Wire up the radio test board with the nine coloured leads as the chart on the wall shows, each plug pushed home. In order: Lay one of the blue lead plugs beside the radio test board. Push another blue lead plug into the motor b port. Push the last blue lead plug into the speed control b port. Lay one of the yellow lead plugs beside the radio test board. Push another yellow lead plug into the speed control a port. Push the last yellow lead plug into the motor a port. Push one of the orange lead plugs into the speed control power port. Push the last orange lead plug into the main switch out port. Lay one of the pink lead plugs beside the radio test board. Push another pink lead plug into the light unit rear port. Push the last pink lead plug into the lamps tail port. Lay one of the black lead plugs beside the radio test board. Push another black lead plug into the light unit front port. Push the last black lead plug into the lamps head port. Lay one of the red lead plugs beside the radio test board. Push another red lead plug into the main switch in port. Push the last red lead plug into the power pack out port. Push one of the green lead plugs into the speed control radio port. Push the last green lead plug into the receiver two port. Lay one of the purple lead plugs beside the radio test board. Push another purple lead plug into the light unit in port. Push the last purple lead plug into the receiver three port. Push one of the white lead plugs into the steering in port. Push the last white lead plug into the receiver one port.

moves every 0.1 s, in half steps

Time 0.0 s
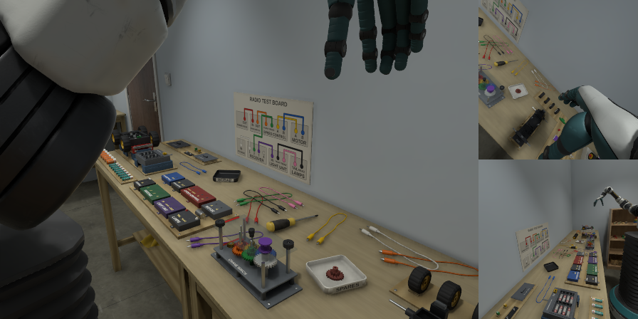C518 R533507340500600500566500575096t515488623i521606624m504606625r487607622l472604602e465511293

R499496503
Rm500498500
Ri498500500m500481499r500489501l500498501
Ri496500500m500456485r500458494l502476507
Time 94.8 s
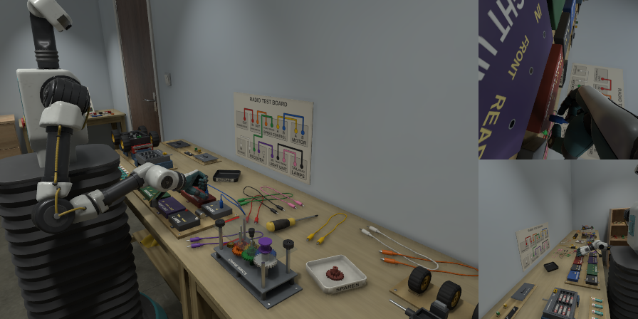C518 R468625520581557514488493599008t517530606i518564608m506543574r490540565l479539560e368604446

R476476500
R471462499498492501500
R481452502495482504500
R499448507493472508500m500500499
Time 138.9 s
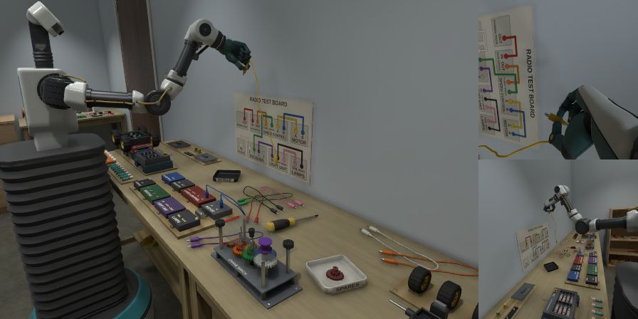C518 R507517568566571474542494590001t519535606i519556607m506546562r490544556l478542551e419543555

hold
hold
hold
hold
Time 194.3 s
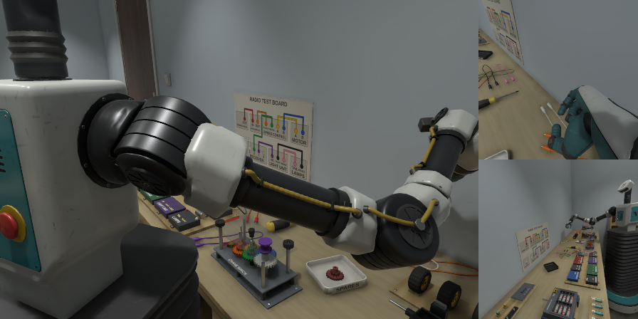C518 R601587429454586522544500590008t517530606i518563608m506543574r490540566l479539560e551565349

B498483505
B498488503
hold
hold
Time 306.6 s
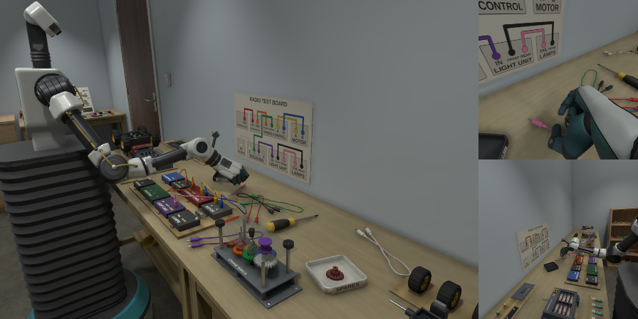C518 R495626553521586547591500458008t517530606i518564608m506543574r490540566l479539560e385596516

hold
hold
hold
R506514517502504499500
R515532535502508499500
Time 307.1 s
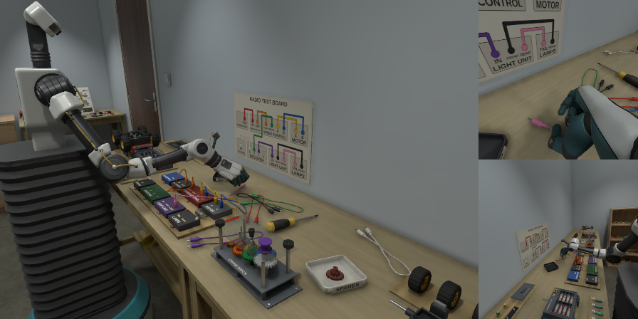C518 R495627553522586547591500458008t517530606i518564608m506543574r490540566l479539560e385597518

R519540544500510500500
R517534541499510498500
R509528524
R501522511
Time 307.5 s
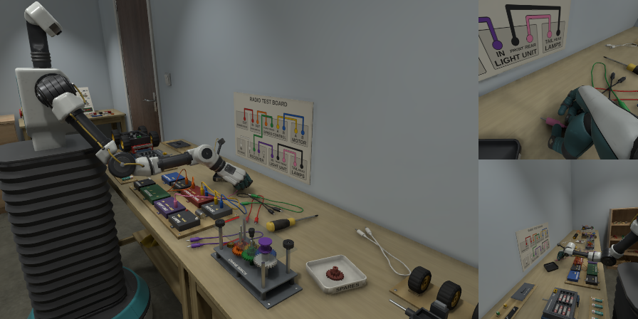C518 R499635561525585546588500452008t517530606i518564608m506543574r490540566l479539560e386597530

R499512503
R500504504
R500498504
hold
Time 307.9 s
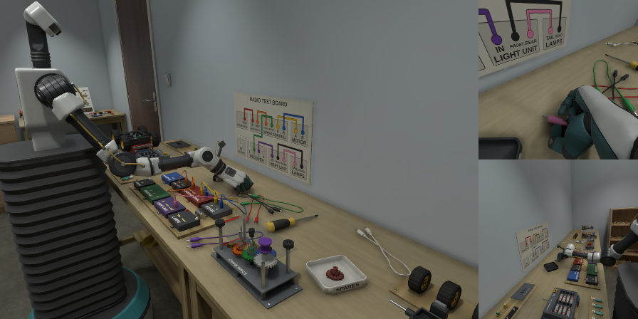C518 R499637562525585546588500452008t517530606i518564608m506543574r490540566l479539560e387597531

hold
hold
R498500501t500505500i500495500
R498504501
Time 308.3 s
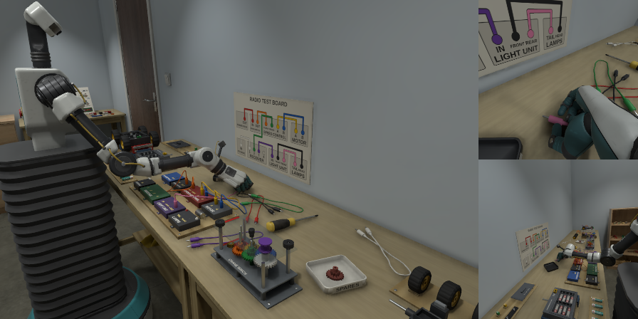C518 R499638562525585546588500452004t517533606i518561608m506543574r490540566l479539560e387597531

Ri500495500
Ri500495500
Rt501501499i501495498
Rt502512493i503486492m500500498r500501498l500500498
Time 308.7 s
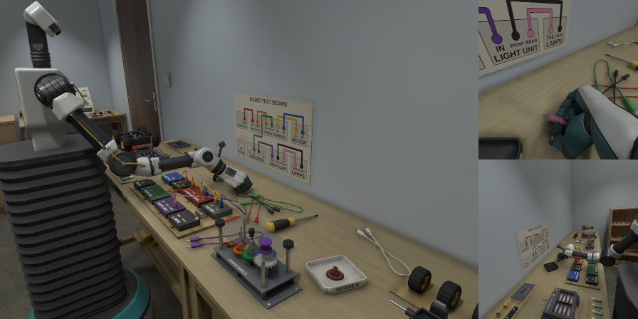C518 R500638562525585546588500452001t517534606i518558608m506543574r490540566l479539560e387597531

Rt503522486i505479485m500500497r500500497
Rt503524484i505478483m500500497r500500497l501500497
Rm500500497r500500497
Rt503524484m500500497r500500497l501501497
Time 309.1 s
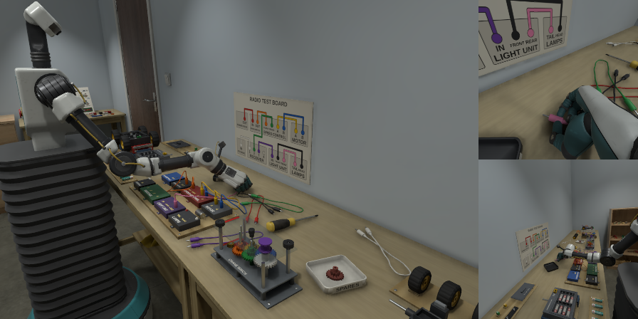C518 R499638562525585546588500452000t518536606i519557608m507543570r490540562l479539556e387597531

R496496502i505477483m500500497r500500497
R498492501m500500497r500500497l500500498
R498484501m500500497r500501497l500500498
R497474499t503520487i505480486m500500497l500500498
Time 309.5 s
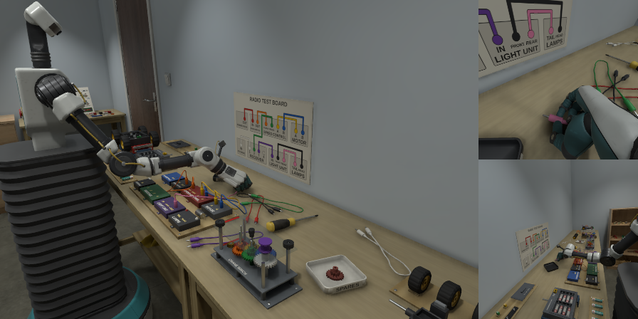C518 R499637562525585546588500452000t518536606i519557608m507543566r490541558l479540553e387597531

R497464499t502516490i503483489m500500497r500501497l500501498
R497460499t502512493i503487492m500500497l500501498
R498470501t501511494i502488493m500501498r499501498
R498484501l500501499
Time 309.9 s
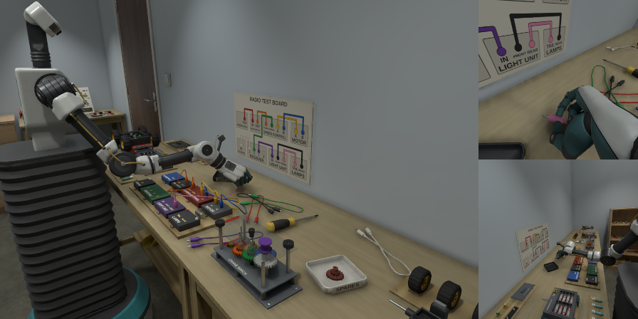C518 R499631562525585546588500452000t517535606i523557609m507544563r490542556l478541551e387596530

hold
Rt503512493m500501500r500502500l500501500
hold
hold
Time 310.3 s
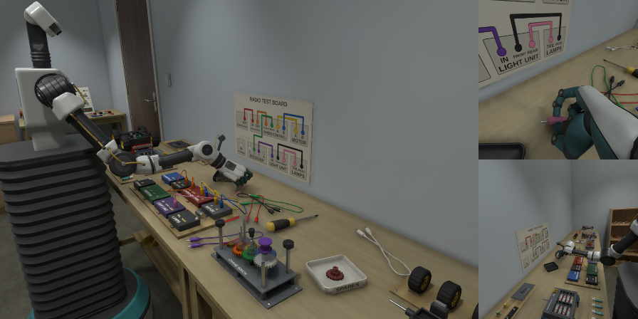C518 R499631562525585546588500452000t515536606i526554607m507545562r490543556l478542551e387596530

hold
Rt506512493
hold
R489474496
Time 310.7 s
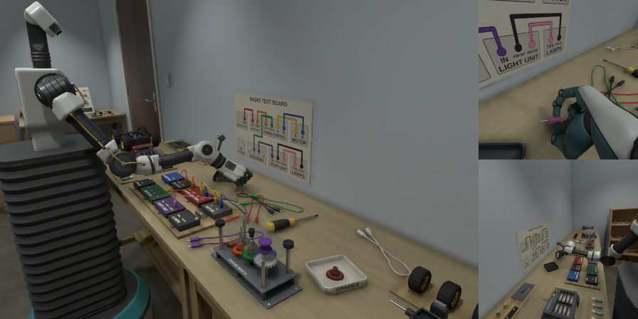C518 R499631562525585546588500452000t516535607i526554608m507545563r490543556l478542551e387596530

R480444490500502500500t506513492i495490493
R470414483496496502500
R463398482491484504500t506513492i497489493
R463406487481466507500t505516490i501487492
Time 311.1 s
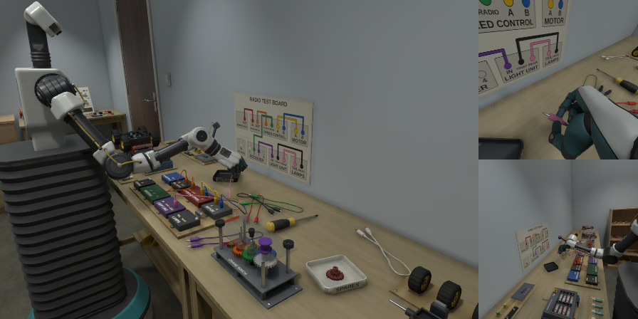C518 R493614558521588544591499458000t520536606i518556608m507545563r490543556l478542551e387596523

R467428496474448510500t503518489i503485491
R473450504471436509500t502520487i504483488
R477460507470432508500t502522485i505481486
R477470509473432504500t502520488i504482488
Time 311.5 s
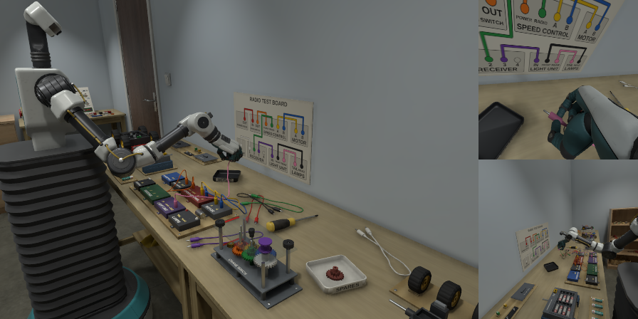C518 R488606558500596529600500499000t521536606i518556608m507545563r490543556l478542551e392591517

R477472509474432501500t501517490i503484490
R477476509478432500500t501513493i503488493m500501499r500500499l500500499
R478478510480430496500t500511494i502489494
R480482509483430493500
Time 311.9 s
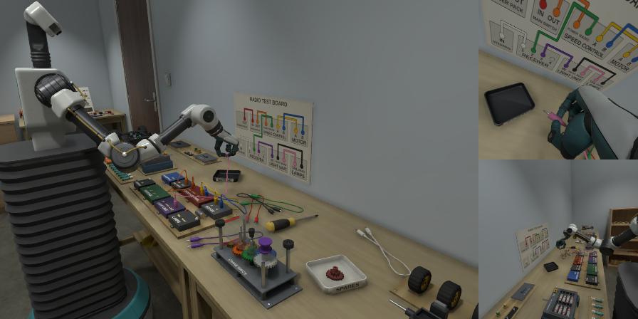C518 R483602560491599512589502546000t521536606i518556609m507546562r490543555l478542550e397586516

R477484509487430491500m500499501l501500501
R477484509488430488500
R477484509491430486500t500512493i502489493r500500501
R476486509494430483500t500511493
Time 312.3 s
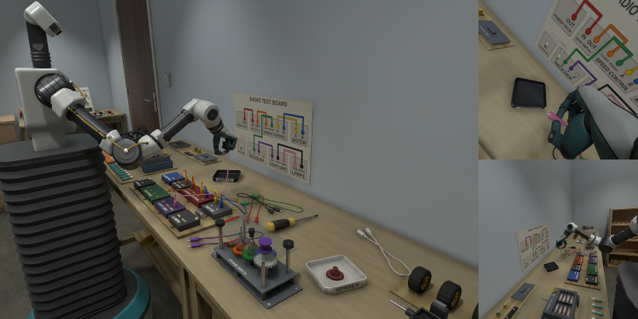C518 R480600561497600501557501582000t520536606i518557609m507545563r490543556l478542551e400582514

R477484507497430479500t500512493
R477486507500432478500t500514491i503486491
R476488505502430477500t500513493i502488493
R476488505505432473500t500514491i503486491
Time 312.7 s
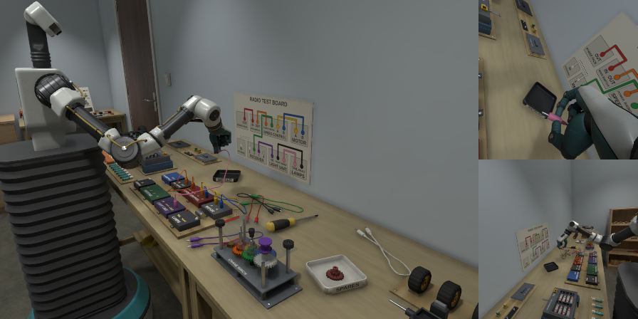C518 R476598562510599502519496598000t520536606i521556609m507545563r490543556l478542551e401580510

R476488505507434472500t501517490i501483488
R475488503510436471500t503520487i499481486
R475488503511436468500t503522485i503480485
R477488502515436466500t503524483i505478483
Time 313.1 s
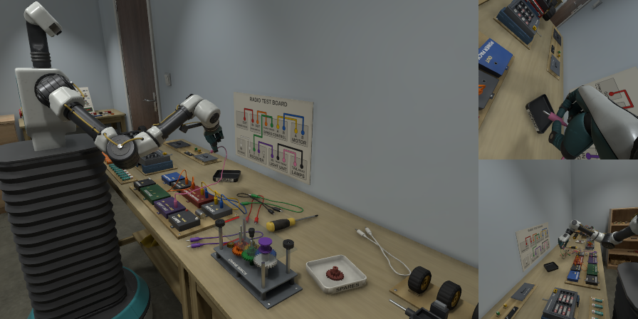C518 R472596563527595516473491596000t519536606i519556608m507545563r490543556l478542551e400577504

R479488501519438465500
R478492500520444464500
R480492501519450466500
R483492501519456471500
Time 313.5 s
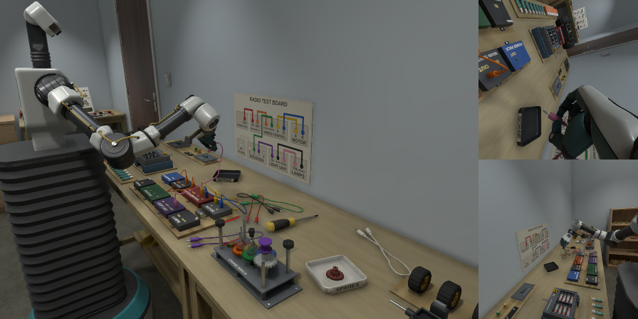C518 R469594564538582544433492574000t519536606i519556608m507545563r490543556l478542551e399574497

R487492500517464474500t503521485i505480485
R491494500512478483500t502517489i504483489m500501499r500501499l500500499
R494496501505490491500t501513492i503487492m500501498r499501498
Rt500511494i502489494
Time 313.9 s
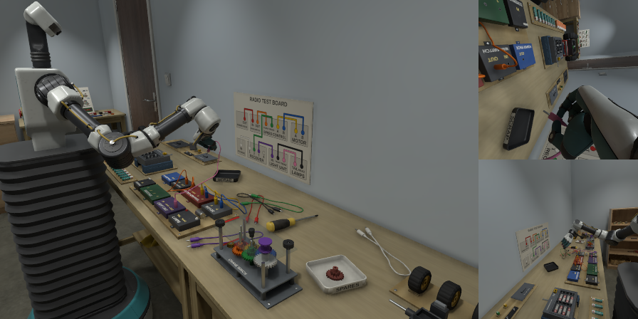C518 R468594565539574554423495563000t520536606i518556608m507546561r490544555l478542550e398573495

Rm500499500r500499500
Ri502489493
hold
hold
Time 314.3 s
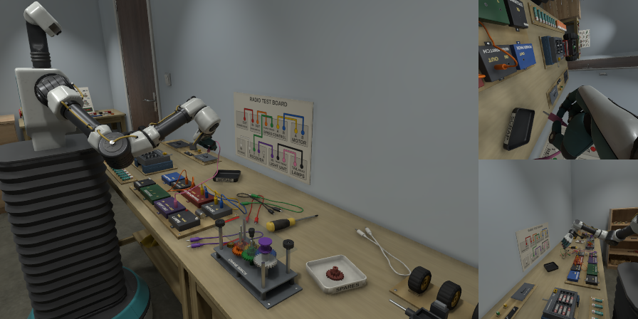C518 R468594565539574554423495563000t519536606i518556608m507545562r490543555l478542550e398573495

hold
B496497500
B489492500
B482487500
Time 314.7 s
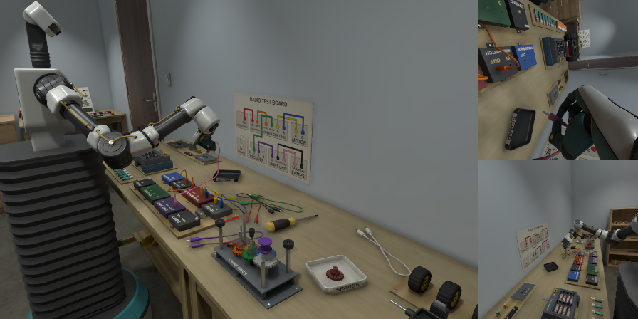C518 R467594562539575554423495563000t519536606i519556608m507545562r490543555l478542550e398573493

B476483500
B471480500
R496496502 B467477501
B464475501
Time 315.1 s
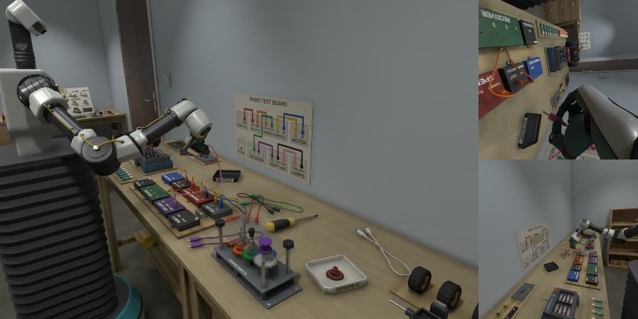C518 R461594547539574554423495563000t519536606i519556608m507545562r490543555l478542550e393573479

B462473500
B462474500
B463474500
B465475501
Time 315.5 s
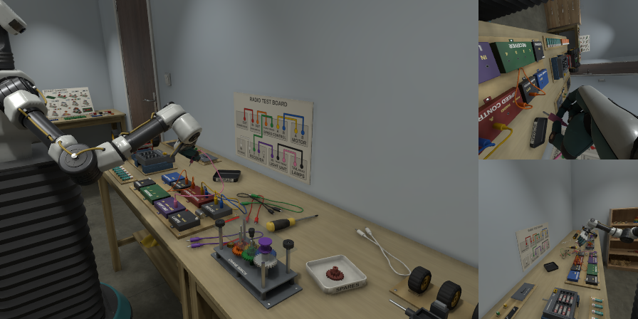C518 R454594529539574554423494563000t519536606i519556608m507545562r490543555l478542550e386573461

B469478500
B473481500
B479485500
B485489501
